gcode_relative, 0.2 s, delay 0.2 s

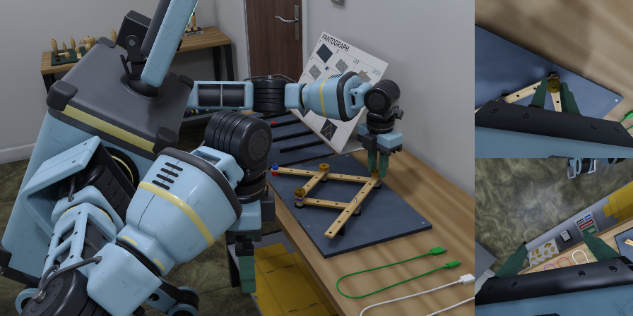R 348 -384 231, 0 -1 -100, 0 100 -1, 110. L 672 153 56, 0 0 -100, 54 -84 0, 25. Base. Camera 386 -996 744, -6 88 -48, 100 3 -8

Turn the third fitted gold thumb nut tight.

T2 G91 G1 X0.8 Y-0.5 Z5.0 A0.0 B-0.1 C3.4 S0.1
